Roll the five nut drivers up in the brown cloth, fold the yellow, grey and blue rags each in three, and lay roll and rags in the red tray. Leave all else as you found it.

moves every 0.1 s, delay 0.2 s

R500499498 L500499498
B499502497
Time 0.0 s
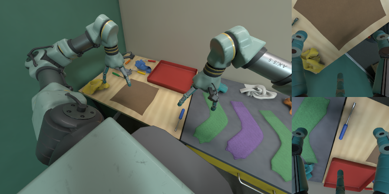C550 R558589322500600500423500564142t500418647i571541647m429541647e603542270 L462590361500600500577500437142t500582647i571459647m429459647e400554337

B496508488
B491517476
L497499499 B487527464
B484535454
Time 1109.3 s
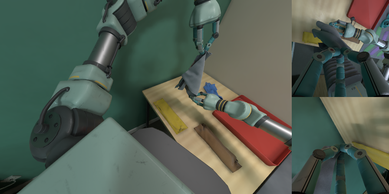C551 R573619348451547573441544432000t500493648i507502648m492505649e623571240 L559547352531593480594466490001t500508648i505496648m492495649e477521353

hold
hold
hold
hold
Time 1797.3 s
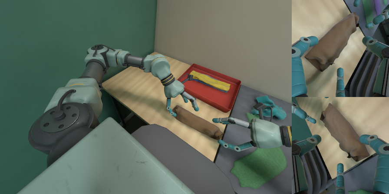C550 R576597288442569543563572470091t500446647i547527647m453527647e632552196 L545597314557569456544429446104t500560647i552470647m448470647e443556357

R497501504499503504500 L507500497495494501500e505502501
R497500505499503504500 L507500497495495501500
R497502504498503504500 L506502497495495500500
R497503504499502504500 L505503496496496500500
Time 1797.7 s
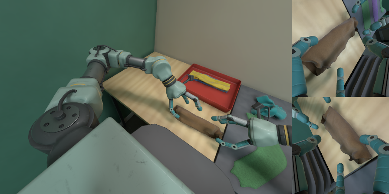C550 R575598290440567544558574466091t500446647i547527647m453527647e632553197 L548597313560567455549426454104t500560647i552470647m448470647e444556357

R497504503499502503500 L504503497497497500500
R498505502 L503504497498498501500
R498504501 L502505498
R498505500 L501506498
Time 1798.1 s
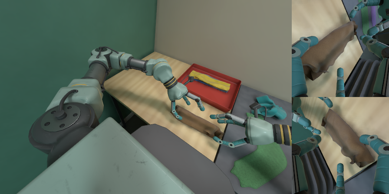C550 R575599292438564545553576463091t500446647i547527647m453527647e632555198 L550598312561564454551423461104t500560647i552470647m448470647e446558357

R497505500 L501506498
R498506500 L501505498
R498506501 L501505498
R498505501 L501505498
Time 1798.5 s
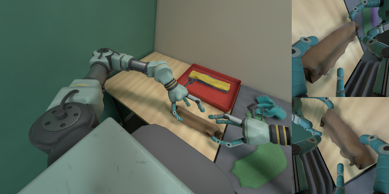C550 R574601292438564545552577462091t500446647i547527647m453527647e632556199 L551601312561565455552424462104t500560647i552470647m448470647e447559357

R498504500 L500505498
R498504500 L500504498
hold
hold
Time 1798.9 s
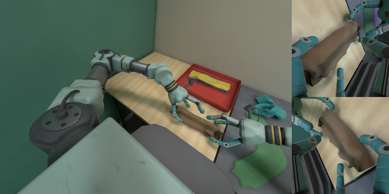C550 R574603293438564545552577462091t500446647i547527647m453527647e632557200 L551603311561564455552424462104t500560647i552470647m448470647e447561357

hold
R499500499 L499501499
R499502499 L499502499
R499504499 L500504499
R499504500 L500504499
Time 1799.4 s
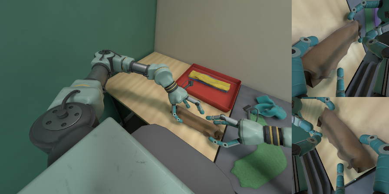C550 R573604293438564545552577462091t500446647i547527647m453527647e632558200 L551604311561565455552424462104t500560647i552470647m448470647e448561357

R499504500 L500505499
R499504500 L499504499
R499505499 L500504499
R499504499 L500504499
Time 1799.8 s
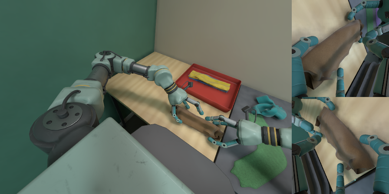C550 R573606293438564545552577462091t500446647i547527647m453527647e631559200 L552606311561565455552424462104t500560647i552470647m448470647e448562357

R499504499 L500504499
R499503500 L500503499
hold
hold
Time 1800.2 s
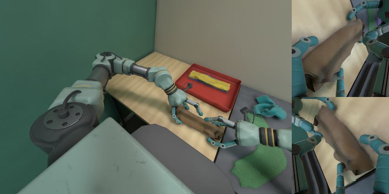C550 R573608293438564545552577462091t500446647i547527647m453527647e631560200 L552608311561565455552424462104t500560647i552470647m448470647e448563357

Rm500501500 L499500499
hold
Rm500502500
Rt500504500i496499500m504499500 Lt500495500i496501500m504501500
Rt500505500i495498500m505499500 L500501499t500487500i490505500m510505500
R498501500t500505500 L500501498i489505500m510505500
Rt500505500i495498500m505498500 Li491505500m509505500
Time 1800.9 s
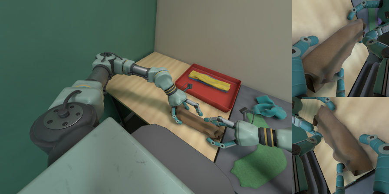C550 R573609293438564545552577462090t500447647i546526647m453526647e631560201 L552608311561565455552424462103t500559647i552471647m448471647e448563357

R498501501t500507499i491495499m509495499 L500500498t500497500m504502500
Rt500516497i480489496m520489496 L500500498t500502499i493504499m508504499
R498500501t500521496i474486493m526486493 L500501498t500493499i483510497m517509497
R498499501t500496501i505503501m496503501 L500500498t500496500i495503500m505502500
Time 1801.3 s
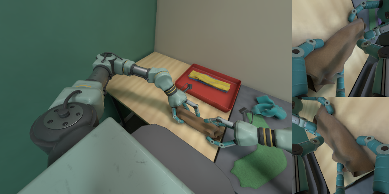C550 R573609293438564545552577462076t500454646i540523646m460523646e631560201 L552609311561565455552424462079t500547647i541476647m458476647e448564357

Ri514509503m487509503 L500500498t500499501i504497501m496498501
R498499501i521512504m480513504 L501500498i508494501m492495501
R498499501i508505501m492505501 L501500498
L500500498t500501500i502499500m498498500
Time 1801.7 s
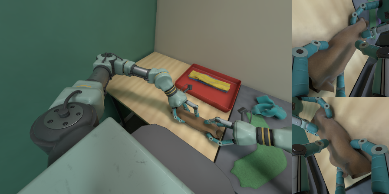C550 R572610294438564545552577462062t500459646i533519646m467519646e631561202 L552609310561565455552424462067t500544647i535481646m465480646e449564357

Rt500499500 Li501499500
Lm500499500
hold
Ri500502500m499502500
Rm499503500
Ri500503500 Li500498500m499498500
hold
Rm499503500
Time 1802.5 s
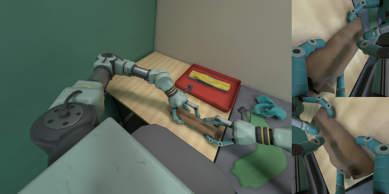C550 R572609295438564545552577462076t500454647i540522647m460522647e631561202 L552610310561565455552424462076t500546647i540478646m460478646e449565357

hold
Rt500504500i496500500m503500500 Lt500495499i496501500m504501500
R498500499499500499500t500505500i495498500m504498500 L500500499501500501500i495502500m504502500
R498501499498500498500t500505500 L500500499502500502500t500495500
R498500500497500497500t500505500i495498500m505498500e501491507 L501500499502500503500t500495500i495502500m504502500
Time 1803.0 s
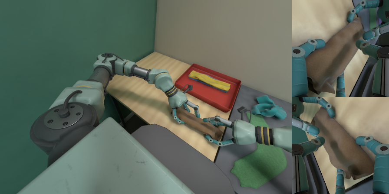C550 R572609295438564545552577462074t500456647i539522647m460522647e631561202 L552610310561565455552424462073t500544647i539478646m461478646e449565357

R498500500497500496500i496498500m505498500 L500500498502500504500t500498500
R498500500497500496500t500504499i495498499m505498499 L500500498503500504500t500489498i485508497m515508497
R498500500498500496500t500510498i486493497m514493497 L500500499503500504500t500481494i475513491m525514491
Rt500516495i477489493m522489493 L500500499t500481495i475513491m525514491
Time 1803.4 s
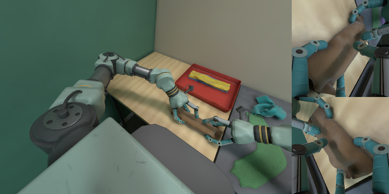C550 R572610295441568543555573460065t500461647i536520647m464520647e631558204 L553610310559568456555427460063t500539646i535481646m465481646e451563357

Rt500513496i480490494m519490494 Lt500508502i502495501m499496501
R499499499t500492502i508505502m493504502 Lt500516505i515489506m486489505
Rt500486504i514507504m487509505 Lt500517504i518488506m483488505
Rt500485504i517510504m486510505 Lt500506501i507495502m492495502
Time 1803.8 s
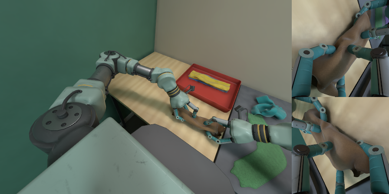C550 R572610295442570542557571459033t500474643i521512643m478511642e631557206 L553611310557571458557429458038t500529645i522488643m477487644e453562358

Rt500496501i511506502m495504501 Lt500500499m497498501
Rt500501500i506504501 Lt500498500
Ri503503500 Lt500498500i501498500
Lm498498500
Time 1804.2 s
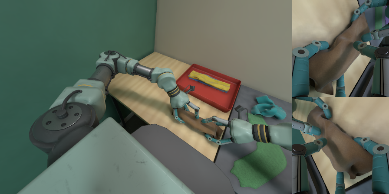C550 R572610295443570542557571459063t500460647i535519647m467519647e631557206 L553611310557571458557429458060t500539646i533482647m467481647e453562358

Ri502503500
Ri501503501
Ri500503501
hold
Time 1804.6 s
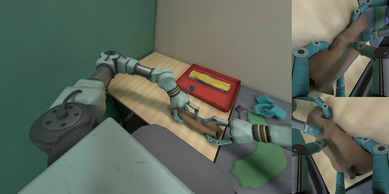C550 R572610295443570542557571459062t500462647i536519647m466519647e631557206 L553611310557571458557429458060t500538647i533482647m467481647e453562358

Ri499503500m501501500
R499500499499500500500 Li501497500
Ri499503500
Ri498503500
Rm501500500
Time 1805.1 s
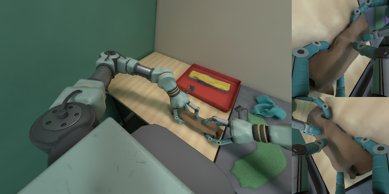C550 R572610295443570542557571459062t500462647i535519647m467519647e631557206 L553611310557571458557429458060t500538647i533482646m467481646e453562358

Lm499497500
Ri497503500
hold
hold
Ri497502500 Lm499498501
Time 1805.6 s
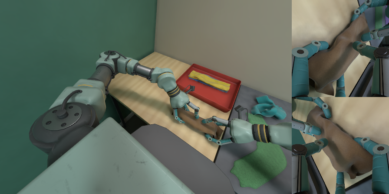C550 R572610295443571542557571459061t500462647i534519647m467519647e631556206 L553611310557571458557429458060t500538647i533481646m467481646e453562358

hold
Li501497501
hold
Lm499497501
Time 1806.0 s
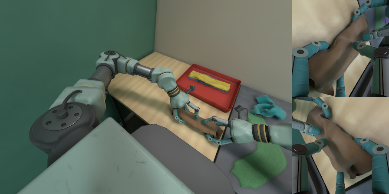C550 R572610295443571542557571459060t500462647i533519647m467519647e631556206 L553611310557571458557429458060t500538647i533481646m467481646e453562358

hold
hold
hold
Ri499503500
Rt500506500i495498500m505498500 Lt500495500i496501500m505502500
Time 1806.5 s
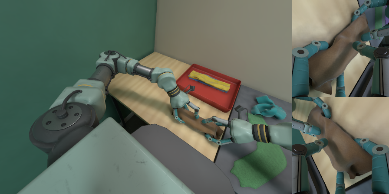C550 R572610295443571542557571458059t500462647i532519647m467519647e631557206 L553610310557571458557429458060t500538647i533481647m467481647e453562358

R499500500i496498500m504498500 Li496502500
Ri496497500m504498500 Lt500495500i495502500m505503500
Rt500504499i495497499m505497499 L500500499t500496499i495503499m505503499
Rt500509498i490494497m511493497 Lt500491497i487507496m513507496
Rt500500499i500499500m501499500 Lt500499500i498501500m502501500
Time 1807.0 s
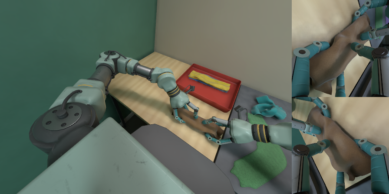C550 R572611295443571541557571458050t500467647i529517646m471517647e631557206 L553611310557571458557429458053t500533647i531483647m470483647e453562358

Rt500498501i501501501 Lt500502501i499499500
R499499499t500495501i502503501 L499499499t500505502m498498501
Rt500498501i501502501m499502501 Lt500502501i501498501m499499500
R499500499 L499500499t500501500i501500500
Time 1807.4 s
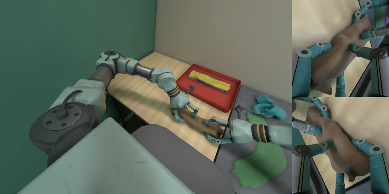C550 R572611295443571541557571458045t500470646i527515646m473515646e631557206 L553611310557571458557429458045t500530646i527485646m473485647e453562358

Rm500501500
hold
hold
Ri499501500 Lm500499500
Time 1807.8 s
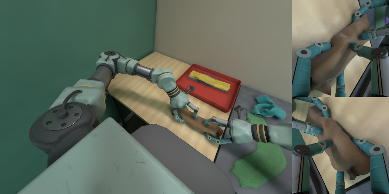C550 R572611295443571541557571458049t500468647i529516647m472516647e631557206 L553611310557571458557429458048t500532647i528484646m472485647e453562358

Rm501500500 Li500499501
hold
Lm499498500
hold
Ri499501500
Ri498501499 Li501498500m500498500
hold
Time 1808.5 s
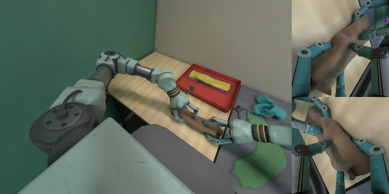C550 R572611295443571542557571458048t500468647i528516647m472516647e631557206 L553611310557571458557429458048t500532647i527485647m472484646e453562358

hold
hold
hold
hold
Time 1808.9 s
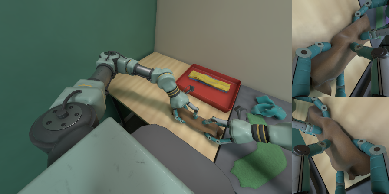C550 R572611295443571541557571458048t500468647i528516646m472516647e631557206 L553611310557571458557429458048t500532647i528485646m472484646e453562358

Rm501500499 Li501498501m500498501
hold
Ri499501500
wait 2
Rt500505500i497499501m503499501 Lt500496500i496501500m504501500
Rt500506500i496498501m504498501 Lt500495500i495502500m504502500
R499500499i496498500m504498500 Lt500495500m505503500
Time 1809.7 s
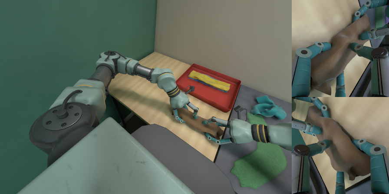C550 R572611295443571541557571458048t500468647i528516646m472516646e631557206 L553611310557571458557429458048t500532647i528484647m472484647e453562358

Rt500503499i496498499 L500500499t500494498i491505497m509505497
Rt500508497i489494496m512494496 Lt500487495i482510492m518510492
Rt500512495i483491493m517491493 Lt500486494i480511490m521511490
Rm517492493 Lt500491497i485507494m515508494
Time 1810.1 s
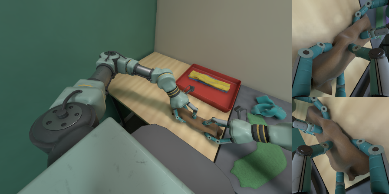C550 R572611295443571541557571458042t500474647i527514647m473514647e631557206 L553611310557571458557429458040t500527646i525486647m475486647e453562358

Rt500503499i490497497m510498497 L499499499t500497500i491504497m507503498
Rt500497502i498502501m504501500 L499500500t500501502i497500500m499499502
R500500499t500496502i498502500m503502500 Lt500505503i503498502m493496504
Ri498502500 Lt500504502m494497503
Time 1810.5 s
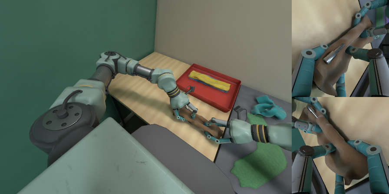C550 R572611295443571542557571458030t500481644i522510645m476510646e631557206 L553611310557570458557429458022t500520644i518490644m486492643e453563358

Rt500497501i499502500m502502500 Lt500502501i501499501m496498502
hold
Rt500499501
R499499499
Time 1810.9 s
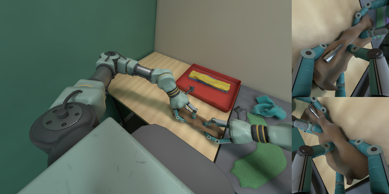C550 R572612295443571541557571458035t500477646i524512646m475512646e631557206 L553612310557571458557429459031t500524646i521488646m480489646e453563357

hold
hold
hold
hold
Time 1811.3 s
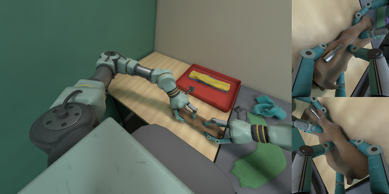C550 R572611295443571541557571458037t500476647i525513647m475512647e631557206 L553612310557571458557429459031t500524646i520488647m480488647e453563358

L499499499
hold
Rt500494500i503503500m497503500 Lt500506500i505497500m495497500
R499498500t500483501i511508501m489508501 L499498499t500517501i514492501m485491501
Rt500477500i517511500m483511500 Lt500523500i521488500m479488500
R499498500t500481500i517512500m483512500 L499498499t500519500i520488500m480488500
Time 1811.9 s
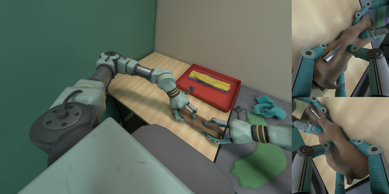C550 R572611295443571541557571458038t500475647i525513647m475513647e631557206 L553612310557571458557429458033t500525646i521488647m479488647e453563357

Ri515511499m485511499 Li518488499m483488499
R500500499i513511499m487511499 L499500499i514489499m486489499
Ri511510500m489511500 Li512489499m488489499
R500501499i509510500m491511500 Lm490490500
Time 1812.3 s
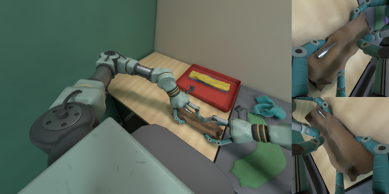C551 R575614296442570541558571459073t500452647i538519646m462519646e636560208 L556614311558570459557429459073t500548647i538481646m462481646e455566358

R499501499i508510500 L500502499i507491500m492490500
R499501500m493510500 L500502499i506491501
Ri506509501 Li505491501m494491501
R500501499i505509501m495509501 L499502500m495491501
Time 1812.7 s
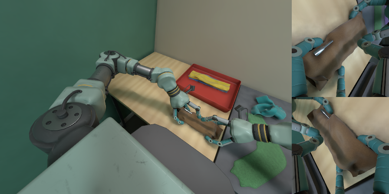C551 R575614296442570541557571459083t500451647i544523645m456523646e636560208 L556614311558570459557429459084t500549647i545477645m456477645e456566358

Ri504508502 L499502500i504492501m496491501
R500501499m497508501 L499502500m497492501
Ri503508501 Li503492501
Ri502507501m498507501 L499502499i502493501m498492501
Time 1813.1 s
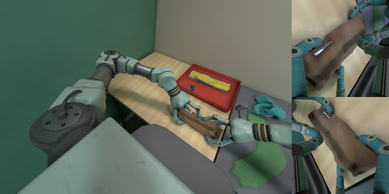C551 R575613296442570541558571459086t500451647i545525646m455525646e636560208 L556613311558570458557429459085t500549647i545475646m455475646e456565358

R499502499i502507500m499507501 L499501499m499492501
R499501499i501507500 Li501493501
Ri501506500m500506500 Li501494500m499493500
Ri500506500m501506500 L499502500i500495500m500494500
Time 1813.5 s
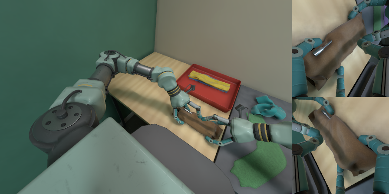C551 R575613296442571541558571459086t500451647i545526647m454526647e636560208 L556613311558570459557429459086t500549647i545474647m455474647e456565358

Ri500505500m501505500
Ri499505500m502505500 Li499495500m501495500
Ri499504500m502504500 Li499496500m501495499
Ri498504500m503504500 Lm502495499
R500500499m503503500 L498500500i498496500m502496499
R501498498i497503499 L497498501i498497500m502497500
R502495497m504503499 L496495502i497497500m502497500
R503492496i497502499m503502499 L496492502m502499500
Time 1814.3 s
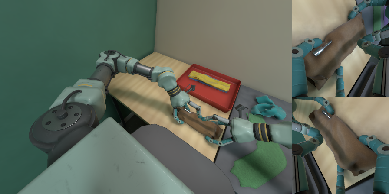C551 R575612296442571541558571459086t500451647i545526647m456527647e636560208 L556613311557571458557429459085t500549647i544474647m456473646e456565358

R503490496i498499500m502499500 L496490502i498499499m501501500
R503489496i499497500m500497500 L495489502i500503500m500504500
R502490496i500496500m499496500 L495490502501500500500i501504500m500504500
R502490496500500499500i501497500 L495491502m500503500
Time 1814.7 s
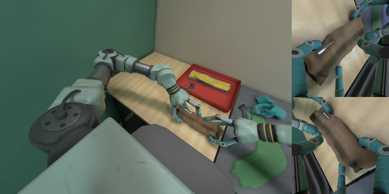C550 R573606294443571542557571458084t500451647i542528646m459528646e632555204 L551607311557571458557429458084t500549647i542471647m458471646e451560358

R502493497 L497493501501501500500i500502500
R501496498
hold
hold
